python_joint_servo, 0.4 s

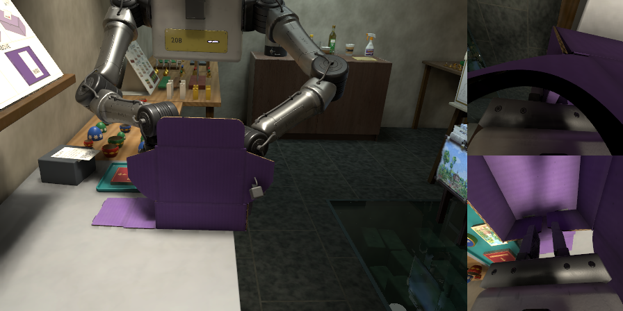R joints 50 6 -56 69 43 -96 -45, 578 -20 898, 0 0 -100, 100 5 0, 24. L joints 65 30 -92 76 72 -70 52, 568 187 845, 0 0 -100, 5 -100 0, 10. Torso joints 424. Base. Camera 1422 180 1340, -92 -3 -38, -4 100 4
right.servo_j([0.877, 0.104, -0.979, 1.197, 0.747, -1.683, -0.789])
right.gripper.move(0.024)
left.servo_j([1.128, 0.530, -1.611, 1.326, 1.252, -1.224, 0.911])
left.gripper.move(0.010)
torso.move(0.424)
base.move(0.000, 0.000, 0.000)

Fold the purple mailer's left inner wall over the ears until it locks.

right.servo_j([0.871, 0.127, -0.937, 1.232, 0.780, -1.729, -0.740])
right.gripper.move(0.000)
left.servo_j([1.118, 0.527, -1.615, 1.321, 1.251, -1.220, 0.911])
left.gripper.move(0.000)
torso.move(0.422)
